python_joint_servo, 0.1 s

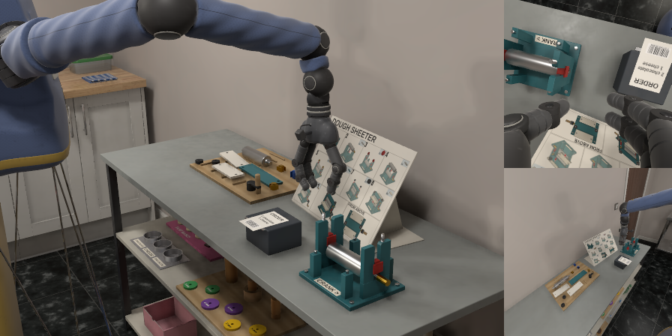R joints 118 53 -132 90 -75 11 7, 783 -566 201, -2 -10 -99, -44 90 -8, 52, tips 0 -38 177, 15 36 178, -15 36 178. Torso joints 749. Base. Camera 194 -2004 812, 26 90 -34, 96 -28 -3
arm.servo_j([2.059, 0.931, -2.297, 1.575, -1.317, 0.199, 0.116])
arm.gripper.move(0.052)
arm.move_thumb(0.000, -0.038, 0.177)
arm.move_index(0.015, 0.036, 0.178)
arm.move_middle(-0.015, 0.036, 0.178)
torso.move(0.749)
base.move(0.000, 0.000, 0.000)

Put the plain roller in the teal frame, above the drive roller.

arm.servo_j([2.070, 0.959, -2.273, 1.734, -1.216, 0.068, 0.167])
